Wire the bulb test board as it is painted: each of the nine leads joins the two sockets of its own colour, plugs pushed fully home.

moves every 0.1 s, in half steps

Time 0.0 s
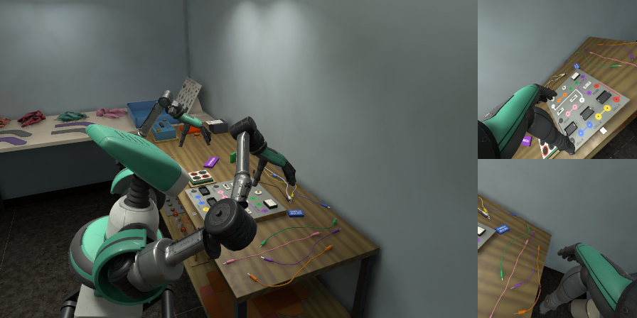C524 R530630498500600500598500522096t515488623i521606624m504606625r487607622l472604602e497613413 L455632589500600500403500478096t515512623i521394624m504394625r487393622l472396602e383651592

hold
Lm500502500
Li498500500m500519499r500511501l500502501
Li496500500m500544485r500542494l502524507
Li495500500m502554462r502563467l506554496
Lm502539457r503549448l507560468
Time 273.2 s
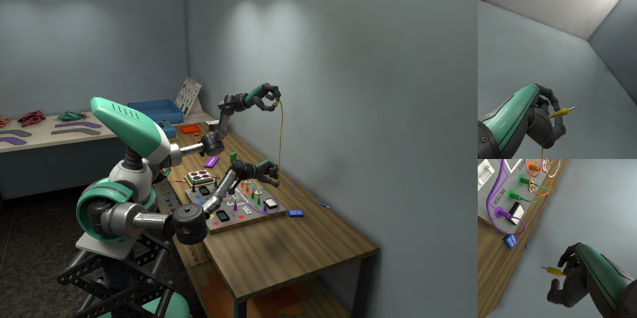C524 R545662557590542491510500599015t517525606i517566608m507544574r490540566l479539559e466645460 L538576544578530446466594503001t519466606i521445609m507455563r490457555l478458551e472648626

Ri500499500
Rt501501500i500501500r500500501
Ri500501500
hold
Rt500502500i500498500
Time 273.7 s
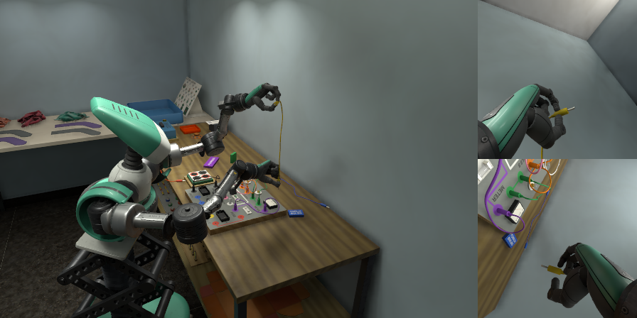C524 R545662557590542491510500599013t518527606i518566608m506544574r490540567l479539560e466645460 L538576544578530446466594503001t519466606i521445609m507455563r490457555l478458551e472648626

Rt500505500i500495500 Lt503491496
hold
Ri501495500
Rt500502500i501495500
Rt500502500i501495500
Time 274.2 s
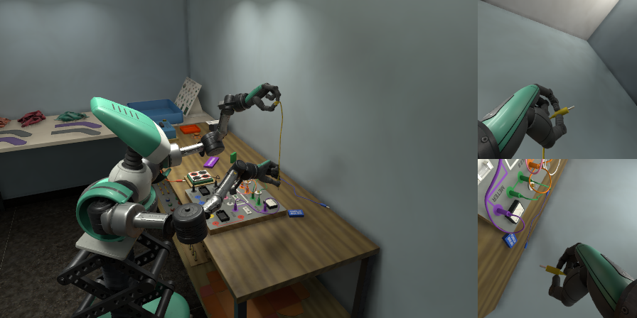C524 R545662557590542491510500599004t517532606i519559608m506544574r490540567l479539560e466645460 L538576544578530446466594503001t520466606i521445609m507455563r490457555l478458551e472648626

Rt500502500i500495500
Rt500501500i500499500
Rt501505497i501494496m501500499r500500498l500500499
Rt502512493i503488492m501500497r500500497l500500498
Rt502517489i503483488r500500497l501500497
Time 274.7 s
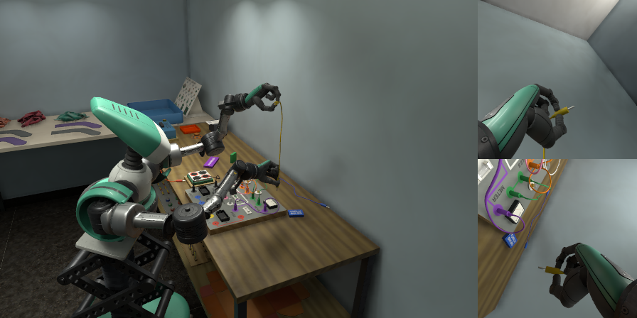C524 R545662557590542491510500599000t518535605i524555607m507544572r490540564l479539558e466645460 L538576544578530446466594503001t521466606i521445609m507455563r490457555l478458551e472648626

Rt502518490i500483489m500500497r500500497
Ri498485491m500500497r500500497l501500497
Rt503516492i501484490m500500497r500500497
Rm500500497r500500497l500500498
Rt503516492i503483489m500500497r500500497l500500498
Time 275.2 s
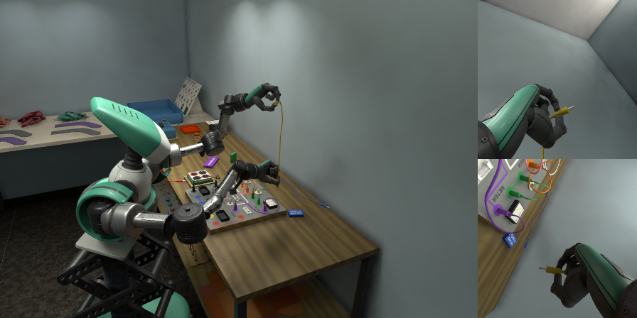C524 R545662557590542491510500599000t516537604i519555607m507544567r490540560l479539554e466645460 L538576544578530446466594503001t521466606i521445609m507455563r490457555l478458551e472648626

hold
Rm500500497r500501498l500501498 B497498506
B492495518
B485491533
Ri503482489m500501498r499501499l500501499 B479487547
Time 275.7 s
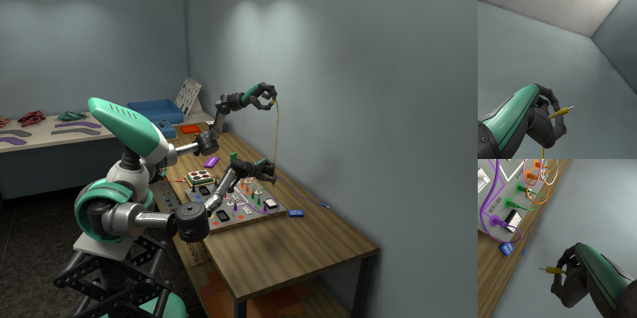C524 R540662565591542497504500600000t516537604i519555607m507544564r490541558l479540552e467645463 L534577552581530451466594501001t521466606i521445609m507455563r490457555l478458551e464648629

B473483559
B469479569
Rt504517491r500501499l500501499 B467478575
B467477577
B468478575
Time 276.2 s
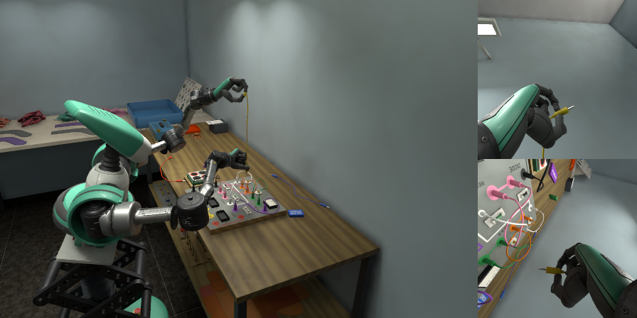C524 R511662594589542519479500598000t516537604i519555608m507545562r490542556l478542551e466645476 L508576580591530473467594493001t521466606i521445609m507455563r490457555l478458551e424648637

B469479571
B472482563
B477485552
B483489539
B490493524
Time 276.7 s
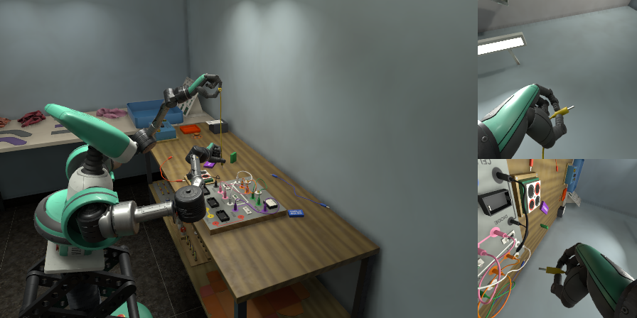C524 R485662610584542536461500592000t516537604i519555608m507545562r490542556l478542551e464645487 L484576595595530491469594487001t521466606i521445609m507455563r490457555l478458551e389648635

hold
hold
hold
hold
hold
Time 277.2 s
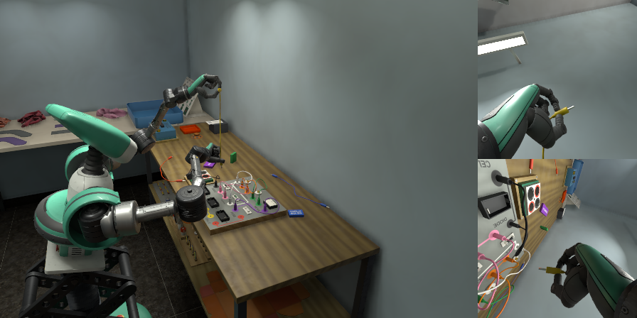C524 R485662611583542537460500592000t516537604i519555608m507545562r490542556l478542551e464645488 L485576596595530491469594486001t521466606i521445609m507455563r490457555l478458551e387648635

hold
hold
hold
hold
R498500496 L497514498500502503500t501491496i500510493
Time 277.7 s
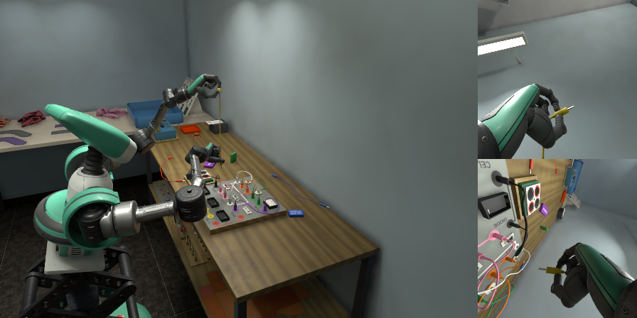C524 R485662611583542537460500592000t516537604i519555608m507545562r490542556l478542551e464645488 L485576596595530491469594486001t521466606i521445609m507455563r490457555l478458551e386648635

R497502490 L492532497500504507500
R496506485500502500500 L488554496501506516500
R497506480 L485568494503508522500
R495508476499504502500 L480576493506512529500t502489495i496511492
R496510472498508503500 L477576490510516533500t503487493i497513490
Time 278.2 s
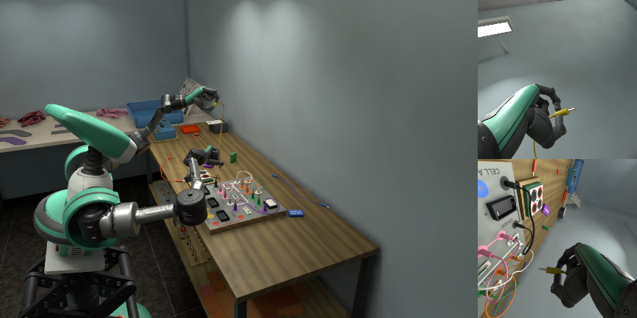C524 R484664606584543535462500592000t516537604i519555608m507545562r490542556l478542551e464646485 L481593595587547485452587492001t520466607i522445608m507455563r490457555l478458551e380651639

R494512468498512506500 L477574490515516534500t503485492i498514490
R494512465498514506500 L479570492517516530500t502484491i502514490e465492514
R493514462498514506500 L479564492521518528500t501482490i503515490
R493516460498516506500 L479558492522518527500t502480489i504517488
R492518457497516508500 L480558493525520524500
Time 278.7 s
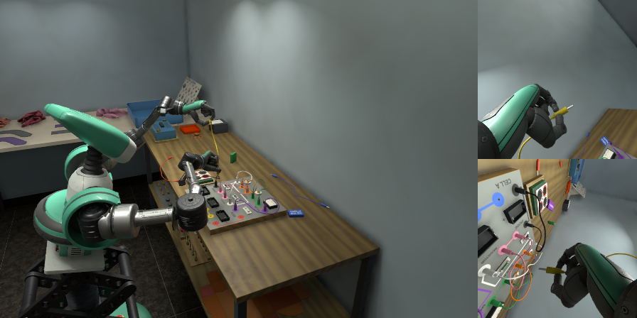C524 R482668596585547523474499596000t516537604i519555608m507545562r490542556l478542551e465648480 L475611592570569484432572515000t521465607i519445608m507455563r490457555l478458551e372651642

R492518457497516508500 L482556494526520522500
R491518458498516509500 L484556495528520519500t501481488
R491520458500516507500 L484554495531520516500
R493522460498516506500 L484554495530520513500t501483490i504516489
R493524460497516508500e501502486 L482552497532520511500t501487493i503512492m500500499
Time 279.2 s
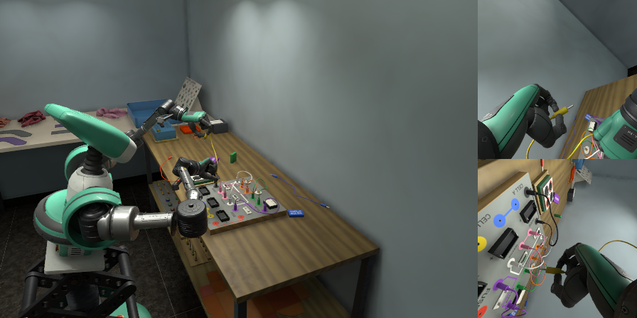C524 R480674585584553511487500599000t516537604i519555608m507545562r490542556l478542551e466650475 L470626592558581493428554544000t521465607i519445608m507455563r490457555l478458551e369652643

R492524461498518509500e501502486 L482552497531522508500t500492496i502508495
R493526462500518507500e501506488 L484552498531522506500
R493528462500516507500 L485550496530522503500
R493530462498516509500 L484550498532522501500i501509494
R495528464500516507500 L484546498531524498500e482506504
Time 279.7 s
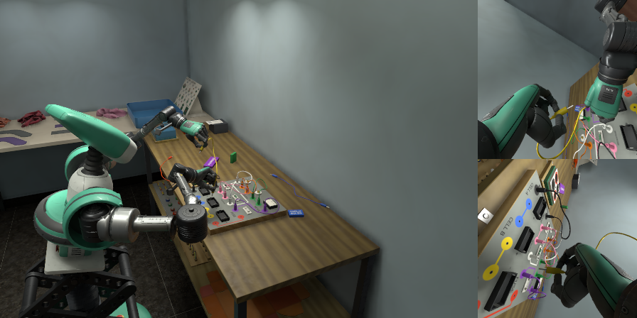C524 R479681575580559499502500600000t516537604i519555608m507545562r490542556l478542551e466652471 L466639592555583506438536570000t520465607i519445608m507455562r490457555l478458551e367654643

R494528465500518507500 L484548498530524497500e479506504
R492530467500516507500 L486546502529524494500
R494532468500516507500 L488548503529524494500
R496534472500514507500 L487548508529524492500
R497534478501510506500 L487550508527526490500
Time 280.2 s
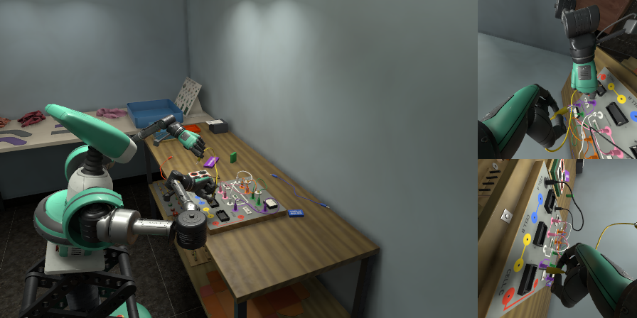C524 R477689566576564488515500599000t516537604i519555608m507545562r490542556l478542551e466656468 L463652593563577514457518589000t520465607i519445608m507455562r490457555l478458551e361657645

R495534484500506503500 L488550513526526489500
R496530489 L489548514526526489500
R498526493 L490546517524524488500
R500522497 L491540516518522489500t499491495m500500501
R500518497 L493530512514516491500
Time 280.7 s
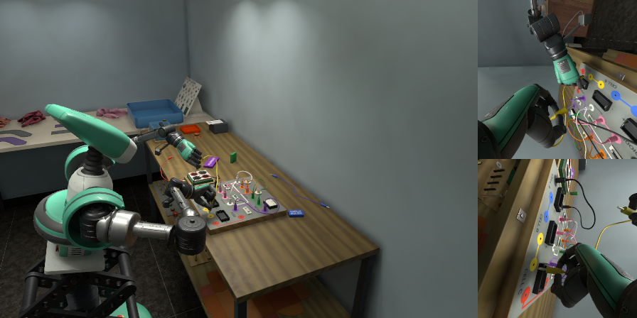C524 R476697564575565487517500599000t516537604i519555608m507545562r490542556l478542551e465660466 L461663597573567514478503598000t520465607i519445608m507455562r490457555l478458551e352661645

R500514500 L494522508510512493500
hold
R500502500 L499504502
hold
hold
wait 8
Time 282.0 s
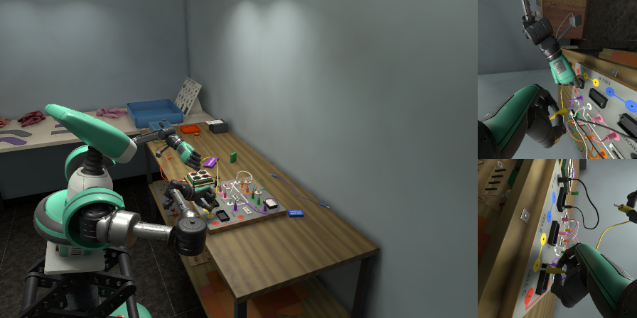C524 R477698564575565487517500599000t516537604i519555608m507545562r490542556l478542551e465661466 L460665598575564514482500598000t520465607i519445608m507455563r490457555l478458551e349661645

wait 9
Lt499491495
hold
hold
hold
hold
hold
hold
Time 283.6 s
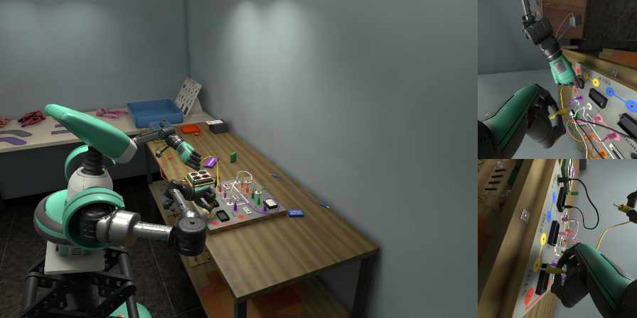C524 R477698564575565487517500599000t516537604i519555608m507545562r490542556l478542551e465661466 L460665598575564514482500598000t519465607i519445608m507455563r490457555l478458551e349661645

hold
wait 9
Lt498491496
hold
hold
R502500501
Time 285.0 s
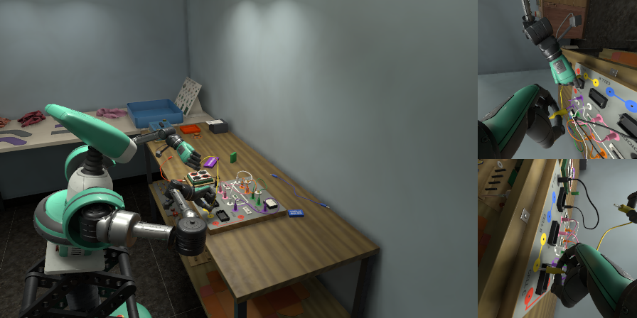C524 R477698564575565487517500599000t516537604i519555608m507545562r490542556l478542551e465661466 L460665598575564514482500598000t518465607i519445608m507455563r490457555l478458551e349661645

R505502506
R507504508
R506506509e501496506
R504506505
R500506503
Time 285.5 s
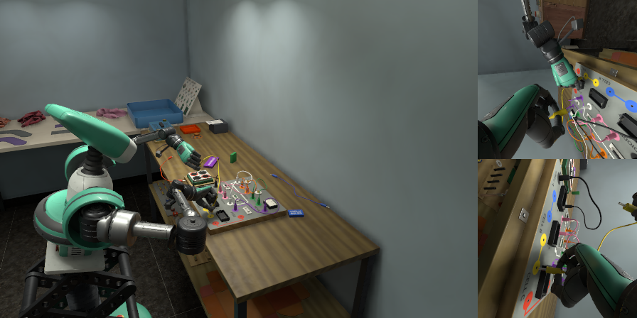C524 R478699566575565487517500599000t516537604i519555608m507545562r490542556l478542551e465661468 L460665598575564514482500598000t517465607i519444608m507455563r490457555l478458551e349661645

R498510499
R498510499
R498508499
hold
hold
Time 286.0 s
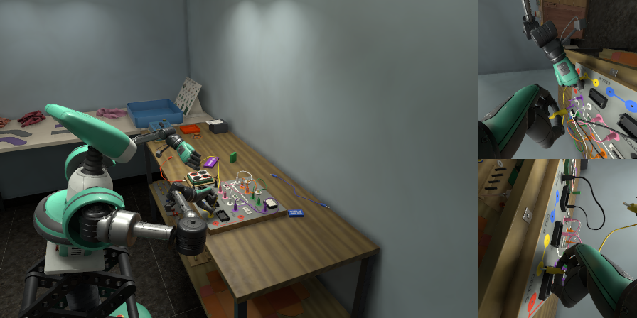C524 R478701566575565487517500599000t516537604i519555608m507545562r490542556l478542551e465662468 L460665598575564514482500598000t517465607i519444608m507455563r490457555l478458551e349661645

hold
hold
hold
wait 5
R495500496
R490498493
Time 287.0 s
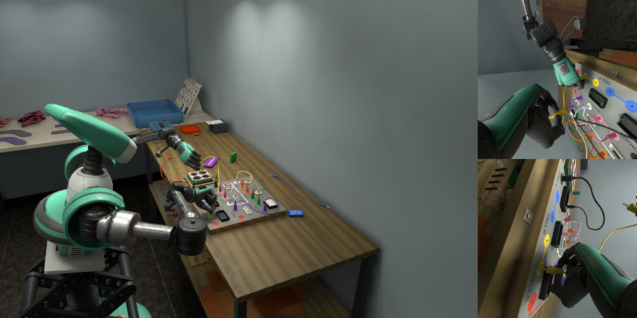C524 R477701565575565487517500599000t516537604i519555608m507545562r490542556l478542551e465662468 L460665598575564514482500598000t517465607i519444608m507455563r490457555l478458551e349661645

R487500490
R487504490
R490508493
R495512496i504481487r500501500
R497516498
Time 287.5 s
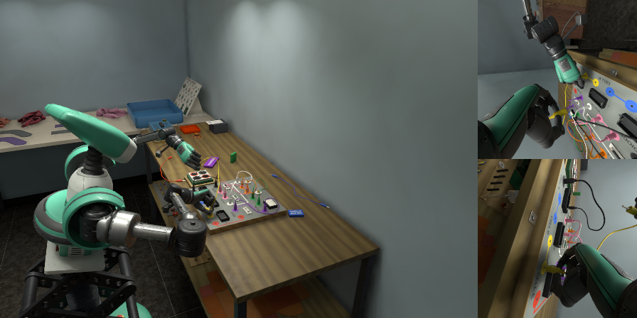C524 R476702564575564487517499599000t518537604i519556608m507545562r490542556l478542551e465663467 L460665598575564514482500598000t517465607i519444608m507455563r490457555l478458551e349661645

R496518495
R495522494
R498522493
R498524493 Lt501492496
R498526493
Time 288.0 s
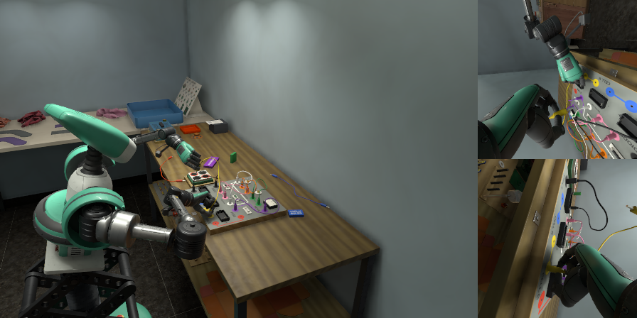C524 R475704564576564488517498598000t517538603i518556608m507545562r490543556l478542551e465664466 L460665598575564514482500598000t518465607i519445608m507455563r490457555l478458551e349661645

hold
hold
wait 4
R497514498t503513495i504483488m500500501l500500501
R498508499t502503500i501493494m500499505r500500503
R500506497t502494503i500506498m500498508r500498507l501498505
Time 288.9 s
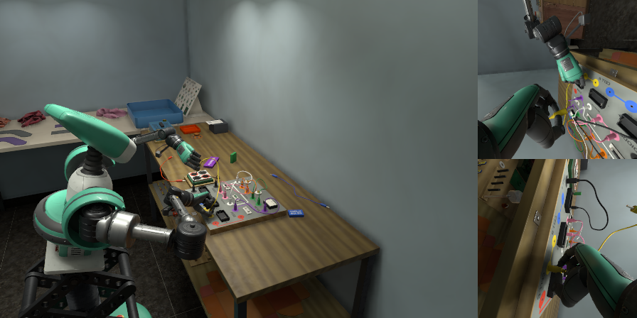C524 R475705563575565488517499598000t516539603i518557609m507545563r490543557l478542551e465664466 L460665598575564514482500598000t518465607i519445608m507455563r490457555l478458551e349661645

R501504498t501489504i499510499m500499507r500498508l501498508
R500500500t501489504i499510500m500500507r500498507
R500498500t500493501m499500507r500499505l500499504
R492486501t500498500i500501500r500500504e502486507
R482470504m499501506 L501502498
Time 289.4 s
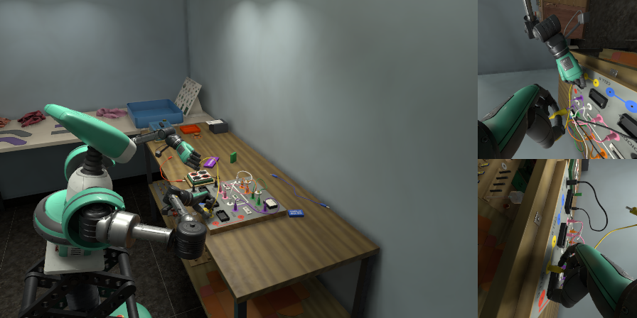C524 R474704563575565487517500599013t518527606i517568608m506542572r490540567l479539560e465663466 L460665598575564514482500598000t518465607i519445608m507455563r490457555l478458551e349661645

R479444504500498500500m500502506r500500501 L506508489
R481424498500496503500m500501501r500500498 L511516478
R493414472501490508500 L520526463
R505422444502484514500m500500498 L529536452
R514440415501482518500e476466372 L537548438
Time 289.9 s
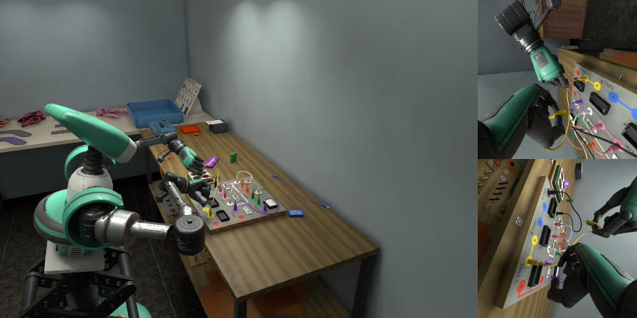C524 R471686559572569493510500599013t518527606i518567608m506544575r490540566l479539560e465656459 L464670591575564514482500598000t518465607i519445608m507455563r490457555l478458551e355664644

R519456399501480518500m500500499e457472355 L538556433e552526487
R528466393498480519500 L532568441t501490494i503511492e542528487
R532466394498478519500 L524576455501502498500t501488493i503513491e528530486
R524466395498480519500 L514580475t501486492i503515490
R513466392500480517500 L504574491t501487493i503514491
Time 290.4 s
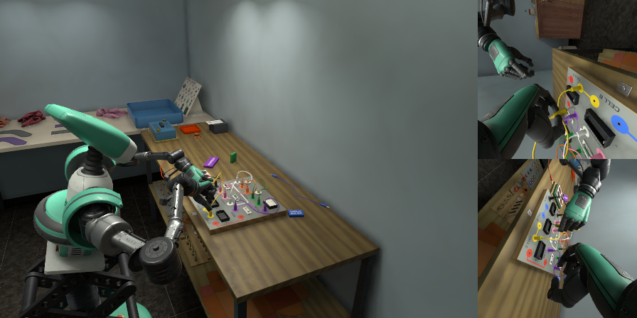C524 R476678536562578504493500600013t518527606i518567608m506544574r490540566l479539560e449650424 L472686578575564514482500598000t518465606i519445608m507455563r490457555l478458551e365672641

R507470390498480519500 L500560500t500491496i502510494m500500499
R507470390497480518500 L499542502t500492496
R512468391496482519500 L500522500
R515468394496482519500
R516470402496482515500
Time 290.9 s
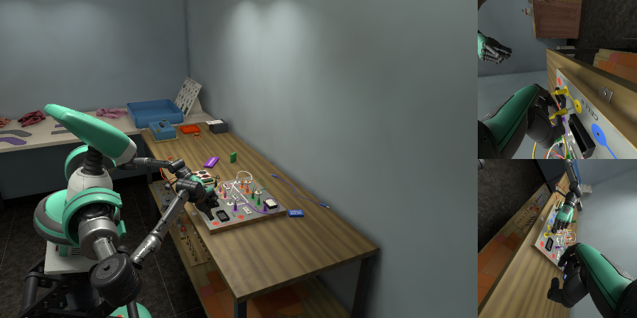C524 R478669506546588512475500597013t518527606i518567608m506544574r490540566l479539560e427649407 L472697578576564514482500598001t518465607i519445608m507455562r490457555l478458551e363675640

R515474414496486512500
R512480431497492508500
R509486452496496505500
R505494474
hold
